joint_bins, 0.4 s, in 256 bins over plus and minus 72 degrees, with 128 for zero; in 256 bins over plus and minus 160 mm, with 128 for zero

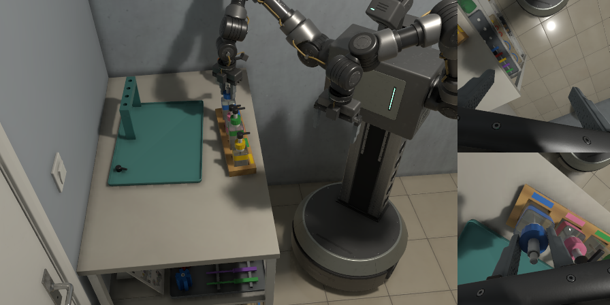R joints 3 127 -12 134 -59 20 136, 298 -499 139, 0 -1 -100, 2 100 -1, 38. L joints 158 -5 -137 94 -27 64 -162, 457 23 333, 0 0 -100, 0 100 0, 110. Torso joints 675. Base. Camera 1453 423 1289, -55 -44 -71, -60 80 -4

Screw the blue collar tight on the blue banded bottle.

128 128 128 128 128 128 163 77 128 128 128 128 128 128 128 255 128 128 128 128
